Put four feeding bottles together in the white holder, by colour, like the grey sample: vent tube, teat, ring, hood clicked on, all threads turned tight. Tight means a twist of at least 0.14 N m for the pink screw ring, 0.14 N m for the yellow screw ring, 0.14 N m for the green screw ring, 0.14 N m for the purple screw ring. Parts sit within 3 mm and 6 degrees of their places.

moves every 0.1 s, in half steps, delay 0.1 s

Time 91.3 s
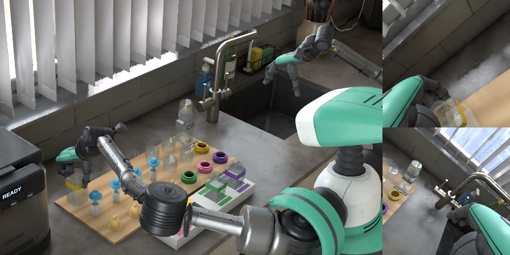C532 R589728688500600500424500565096t515488623i521606624m504606625r487607622l472604602e681719661 L441768607500600500576500435043t515482624i523425625m506425625r490460563l479461557e503720518

L500456500m500510498r500500497l500500498
L501426502e505470509
L504406500r500499497l500499498e508460509
L525402499497500499500e510460501
L550416497496500500500e509464488
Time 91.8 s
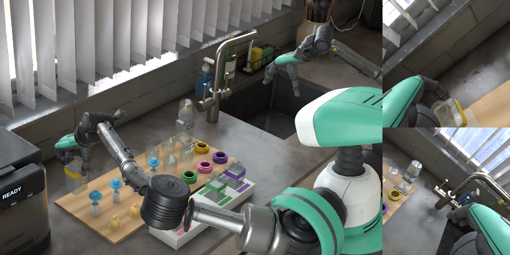C532 R589728689500600500424500565096t515488623i521606624m504606625r487607622l472604602e681719661 L441755607500600500576500435043t515483624i523425625m506425625r490459559l479460554e504715519

L578452494493500500500r500499498l500499498e509466469
L601488492492500498500
L611502493492500498500
L612508492492500498500r499499499l500499499
L612508492492500498500
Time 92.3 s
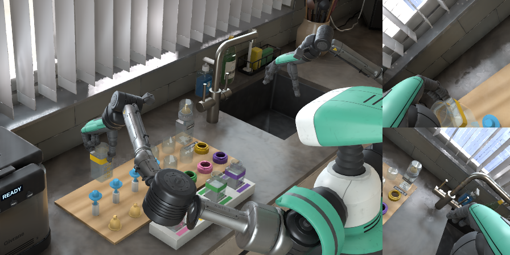C532 R589728688500600500424500565096t515488623i521606624m504606625r487607622l472604602e682719661 L462744606500600495576497435043t515483624i523425625m506425625r490458556l478459551e506708511

L613508494492500498500e507484484
L613508494490500499500e509478495
L613508494490500499500
L615508493491500496500
L613506494491500496500
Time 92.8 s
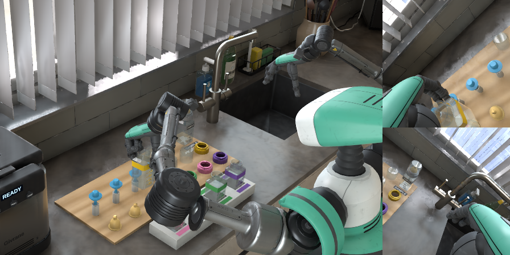C532 R589728689500600500424500565096t515488623i521606624m504606625r487607622l472604602e682719661 L491746603500599487577492436043t515483624i523425625m506425625r490457556l478458551e507704508

L613508494492500498500
L611510493492500498500e510474524
L602528494492500498500
L583546494492500498500
L549552496
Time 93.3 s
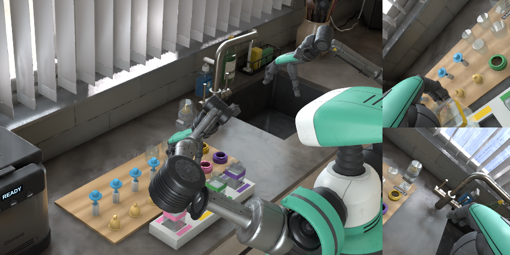C532 R589728688500600500424500565096t515488623i521606624m504606625r487607622l472604602e681719661 L519750601500598480577487437043t515483624i523425625m506425625r490457556l478458551e509699513

L520544497
L504526500
hold
hold
hold
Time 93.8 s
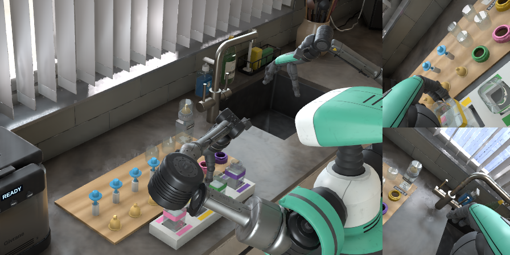C532 R589728688500600500424500565096t515488623i521606624m504606625r487607622l472604602e681719661 L525759600501598478577485437043t515483624i523425625m506425625r490457556l478458551e508700517

hold
L498500501
L498504501
L498510501498502501500
L500512500
L500510500
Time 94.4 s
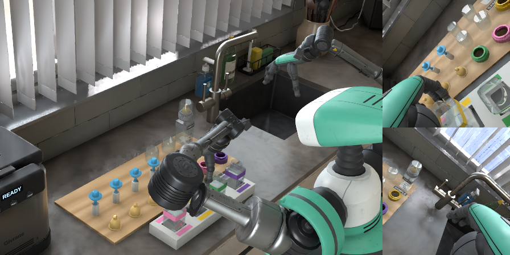C532 R589728688500600500424500565096t515488623i521606624m504606625r487607622l472604602e682719661 L525760600501597478576485437043t515483624i523425625m506425625r490457556l478458551e508701517

L500510500
L500508500
L501506502
L500504507
L499502510
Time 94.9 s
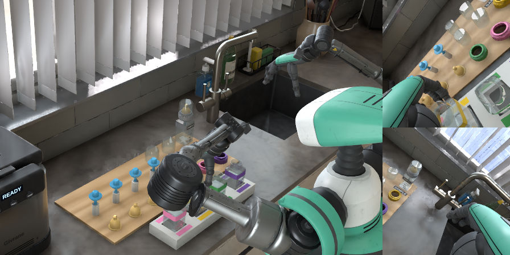C532 R589728689500600500424500565096t515488623i521606624m504606625r487607622l472604602e682719661 L525762600501597477576485437043t515483624i523425625m506425625r490457556l478458551e508702518

L499500510
L498502508
L499504506503500501500
L499508498506500501500e499500491
L499510494508500502500e499500484
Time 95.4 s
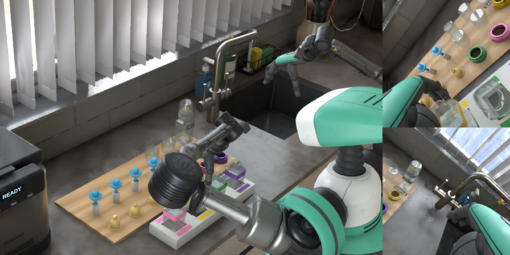C532 R589728688500600500424500565096t515488623i521606624m504606625r487607622l472604602e682719661 L525763602501597477576485437043t514483624i523426625m506425625r490457556l478458551e508702520

L500508493510500501500
L499508491510500501500
L498508489513500502500
L498508489513500502500
L498508489513500502500
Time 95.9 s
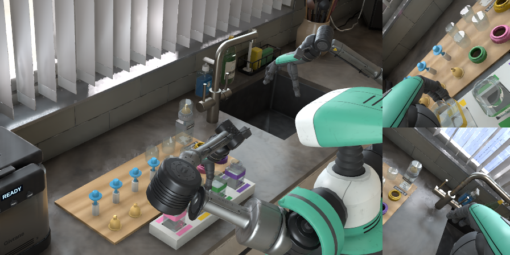C532 R589728688500600500424500565096t515488623i521606624m504606625r487607622l472604602e681720661 L525765601500599485576490436043t515483624i523426625m506425625r490457556l478458551e507703515

L499508491511500503500
L501508490510500501500
L501508490510500501500t502484497i500507499m500507498
L499510491510500501500t501495500i500502500m500502500
L501510490510500501500t500501500i500499500m500499500
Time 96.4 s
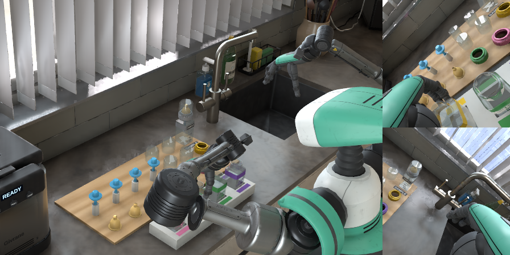C532 R589728689500600500424500565096t515488623i521606624m504606625r487607622l472604602e681720661 L525768598499600495576498435043t515483624i524425625m506425625r490457556l478458551e506706507

L500508493507500500500i500499500m500499500
Lt500501500i500498500m500498500
L500502500t500502500i500498500m500498500
Lt500504500i500496500m500496500
hold
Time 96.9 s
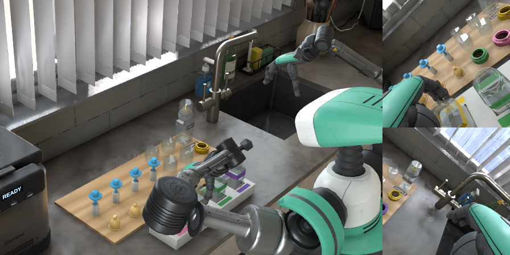C532 R589728688500600500424500565096t515488623i521606624m504606625r487607622l472604602e681720661 L525769597499600499576500435048t515486624i524423625m506423626r490457556l478458551e506708505

Lt500501500i500497500m500497500r500502503l500501501
Lr500502506l501503503
L502486499r500501505l501502506
L502466499r500500503l501501504
L497438502r500500502l500500502e510474489
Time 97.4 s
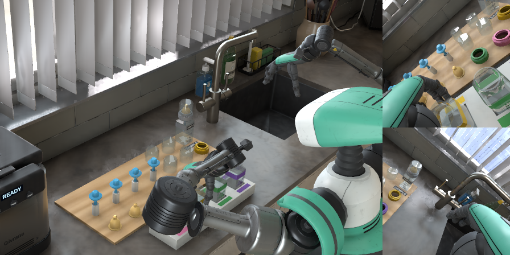C532 R589728689500600500424500565096t515488623i521606624m504606625r487607622l472604602e681720661 L525768597499600499576500435054t515488624i524419625m506419626r490459560l478460554e506708505

L493412504t500499500i500501500m500501500r500501505l500501504
L469420519t500493500i500506500m500507500
L437456539t500488500i500511500m500511500
L410496553t500495500i500502500m500502500e493510523
L402518558t501489498i500505499m500505498r500499498l501499498e492512529
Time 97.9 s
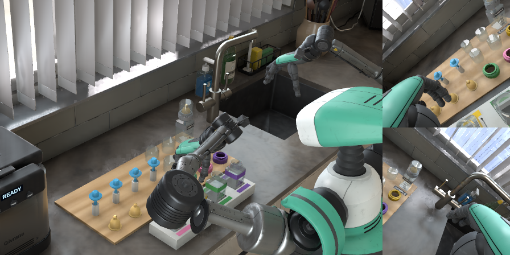C532 R589728688500600500424500565096t515488623i521606624m504606625r487607622l472604602e681719661 L519752601499600499576500435043t515483624i524425626m506425626r490460566l478461559e508703505

L402526558t500499500i500504500m500503500r500499500l501500500e491516536
L405526559t500497500i500505500m500505500e493514542
L406526558t500499500i500501500m500501500r500500501l500500501
L408526557503500501500t501488498i499505499m500505498r500500498l500499498
L421524547t500499500i500501500m500501500r500501500l500499500
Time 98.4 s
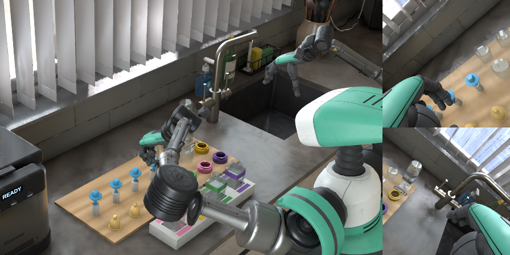C532 R589727689500600500424500565096t515488623i521606624m504606625r487607622l472604602e682719661 L494757616500600499576499435031t515476624i524430625m506430625r490459566l479461559e506706515

L441518534t500494499i500505499m500504499r500500499l500500499
L466510521t499506501i501498500m500498501r500500502l500500501
Lr500500501
Li500497501
hold
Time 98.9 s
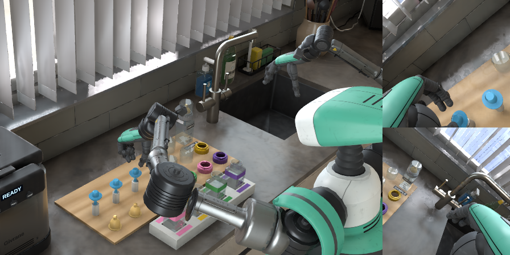C532 R589728689500600500424500565096t515488623i521606624m504606625r487607622l472604602e682719661 L481761625500600500576500435027t515473624i524432625m506432625r490460566l478460559e505710523

Ll501501501
L499508498
L499522498i500501500e500500500
L501530497t500496500i500505500m500504500
L501528497i500505500
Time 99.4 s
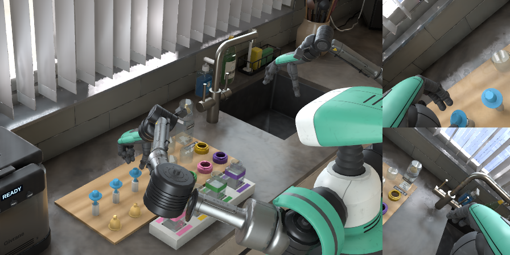C532 R589728689500600500424500565096t515488623i521606624m504606625r487607622l472604602e682719661 L481763624500600500576500435030t515476624i524431625m506431625r490460566l479461560e505711522

L501524497i500505500m500505500
L500514500t500497500i500505500m500505500
L500506500t500497500i500505500m500504500
Lt500497500i500506500m500505500
Lt500497500i500506500m500505500
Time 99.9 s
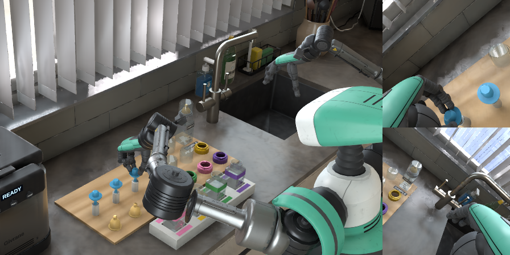C532 R589728689500600500424500565096t515488623i521606624m504606625r487607622l472604602e682719661 L481768624500600500576500435018t515471624i524439626m506438625r490460566l479461560e505712522

Lt500496500i500504500m500505500
Lt500499500i500502499m500501500
Lt501494499i499503499m500501499r500500499l500500499
Lt501489497i499505498m499503498r500500497l500500497
Lt501487496i498507498m499505497l501500497
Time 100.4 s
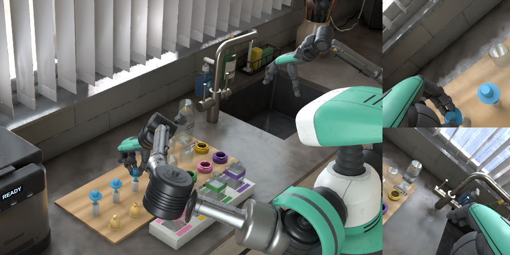C532 R589728689500600500424500565096t515488623i521606624m504606625r487607622l472604602e682719661 L481768624500600500576500435014t515470625i524442626m507441625r490460566l479461560e505712522

Lr500500497
L500488500t501488496i498509497m500507497r500500497l501499497
L500470500
L500442500m500506498r500500497
L502416499r500500497l500500498
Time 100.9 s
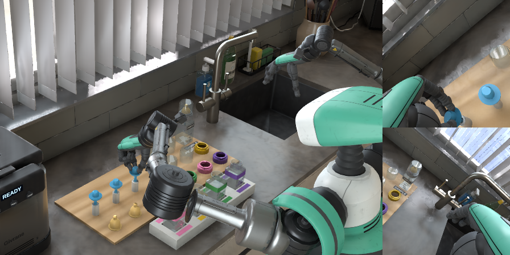C532 R589728689500600500424500565096t515488623i521606624m504606625r487607622l472604602e682719661 L481765624500600500576500435011t515468624i524443626m506442625r490460562l479460555e505711522

L513402502e513462502
L530404503r500499497l500500498e516458507
L558426507e516462507
L585458509e514470508
L603478512t502487497r500499499l500499499
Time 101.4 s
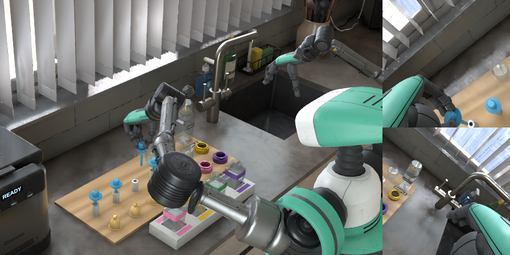C532 R589728688500600500424501565096t515488623i521606624m504606625r487607622l472604602e681719661 L487744625500600500576500435011t514468624i524443626m506442625r490460558l479460553e508703523

L608490511
L609490513
L608492511t502487496r499499499l500499499e520474528
L608490511e524470532
L610492510e526470535
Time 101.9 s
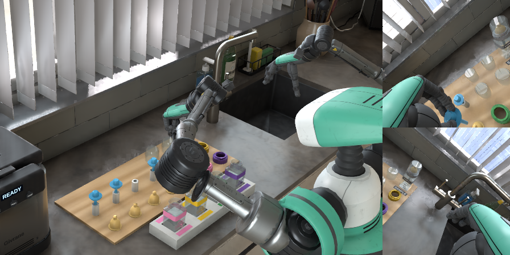C532 R589728689500600500424500565096t515488623i521606624m504606625r487607622l472604602e681719661 L515740627499600500576501435011t514468624i524443626m506442625r490459557l478459551e512697528

L610490510
L608490511
L606492512
L603492512501500497500
L582500508e534482536
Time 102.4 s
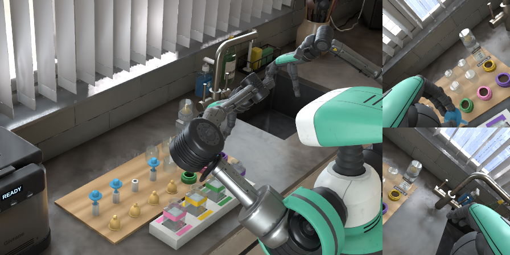C532 R589728688500600500424500565096t515488623i521606624m504606625r487607622l472604602e682719661 L543738630499600500576501435011t514468624i524443626m506442625r490458556l478459551e520690539

L550514505
L522516501
hold
L500502500
L500500500
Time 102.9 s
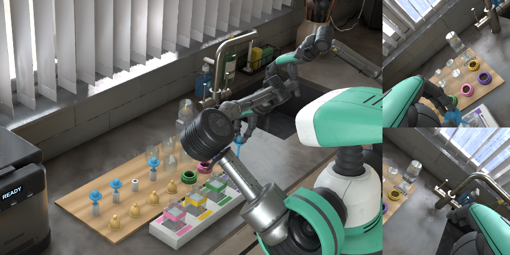C532 R589728689500600500424500565096t515488623i521606624m504606625r487607622l472604602e681719661 L555740631500600500576500435011t514468624i524443626m506442625r490458556l478459551e524688544

hold
L500512500
L499530498
L499550498
L498564501
